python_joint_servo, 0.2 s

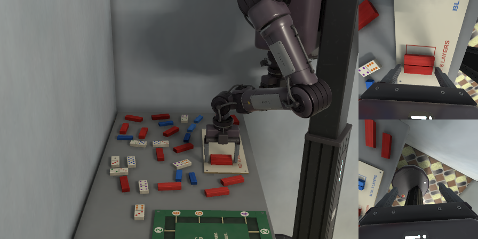R joints -58 -8 9 134 -14 -75 32, 165 -243 106, 0 0 -100, -49 -87 0, 110. L joints -39 8 -25 112 30 -71 115, 203 139 25, 0 0 -100, -87 -50 0, 90. Torso joints 860. Base. Camera -407 1426 813, 47 -78 -41, -85 -52 0
right.servo_j([-1.012, -0.132, 0.156, 2.332, -0.247, -1.307, 0.553])
right.gripper.move(0.110)
left.servo_j([-0.684, 0.143, -0.433, 1.961, 0.530, -1.240, 2.012])
left.gripper.move(0.090)
torso.move(0.860)
base.move(0.000, 0.000, 0.000)

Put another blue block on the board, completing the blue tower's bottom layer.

right.servo_j([-1.012, -0.131, 0.156, 2.332, -0.247, -1.307, 0.554])
left.servo_j([-0.689, 0.162, -0.422, 2.020, 0.552, -1.290, 2.004])
